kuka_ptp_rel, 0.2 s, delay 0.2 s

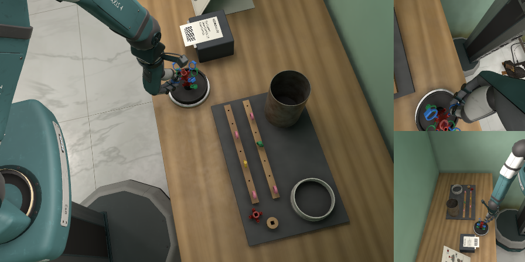R joints -45 46 115 20 -165, 394 299 103, 51 29 -81, -70 -40 -59, 0, tips 15 40 124, 24 52 125, 6 51 125. Torso joints 791. Base. Camera 418 -187 945, 1 36 -93, 97 -22 -8

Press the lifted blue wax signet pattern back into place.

PTP_REL {A1 -0.05, A2 -0.04, A3 0.09, A4 -0.06, A5 0.05}
